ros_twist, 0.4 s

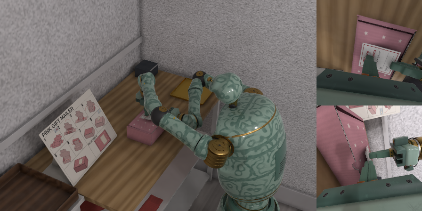R 565 -22 898, 98 0 -20, 20 1 98, 0. L 637 -20 897, 0 0 -100, -100 0 0, 0. Base. Camera -323 1626 2276, 39 -72 -57, -88 -48 1

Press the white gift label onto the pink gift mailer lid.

right_twist: {linear: {x: -0.001, y: -0.002, z: 0.000}, angular: {x: 0.00, y: 0.00, z: 0.00}}
right_gripper: {position: 0.015}
left_twist: {linear: {x: 0.001, y: 0.000, z: -0.024}, angular: {x: 0.00, y: 0.00, z: 0.00}}
left_gripper: {position: 0.000}
cmd_vel: {linear: {x: 0.000, y: 0.000}, angular: {z: 0.000}}
